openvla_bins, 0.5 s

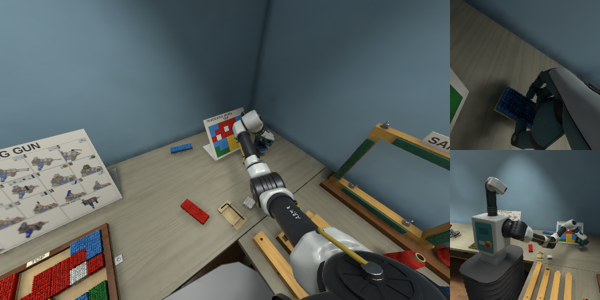R 199 -22 826, -5 73 69, 91 -25 32, 21, tips 17 21 107, 17 70 108, 6 44 68, -10 40 60, -21 40 55. Base. Head -26 38. Camera 600, 5 -72 -69

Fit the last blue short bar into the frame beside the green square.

88 91 71 131 91 93 15 128 128 128 128 128 129 128 128 126 128 129 127 128 129 126 128 128 128 128 128
